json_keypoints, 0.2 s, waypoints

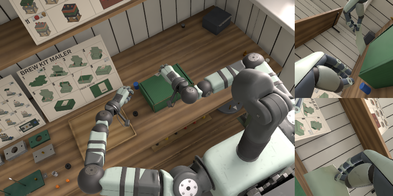R 566 42 1038, 74 -6 -67, 66 24 71, 0, tips 13 35 104, 18 45 105, 3 42 106, -10 38 102. L 565 215 984, 37 -45 -81, -50 64 -59, 6, tips 12 -30 104, 18 -49 106, 4 -49 105, -11 -49 103. Base. Camera -107 309 2030, 50 -13 -85, -44 -89 -13
{"right": {"points": [477.1, 49.5, 1118.7, 559.4, 39.6, 1031.4, 572.6, 44.4, 1045.6], "thumb": [12.7, 34.6, 104.2], "index": [17.7, 44.7, 105.0], "middle": [3.5, 42.3, 105.6], "ring": [-10.0, 38.4, 101.7]}, "left": {"points": [520.4, 269.4, 1081.6, 558.5, 223.3, 976.8, 571.4, 206.9, 991.8], "thumb": [12.4, -30.3, 104.5], "index": [17.8, -48.5, 105.7], "middle": [3.7, -48.6, 105.2], "ring": [-10.5, -48.7, 102.5]}, "base": [0.0, 0.0, 0.000]}

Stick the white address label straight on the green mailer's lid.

{"right": {"points": [476.0, 47.4, 1114.7, 558.8, 37.9, 1027.8, 571.8, 43.8, 1041.9], "thumb": [12.0, 42.1, 101.7], "index": [17.6, 39.0, 102.9], "middle": [3.5, 41.0, 105.1], "ring": [-9.5, 36.8, 101.2]}, "left": {"points": [520.3, 268.8, 1081.8, 558.3, 223.3, 976.7, 571.6, 206.8, 991.8], "thumb": [12.4, -30.1, 104.5], "index": [17.8, -48.4, 105.7], "middle": [3.7, -49.2, 105.4], "ring": [-10.5, -48.6, 102.6]}, "base": [-0.1, -0.4, -0.001]}
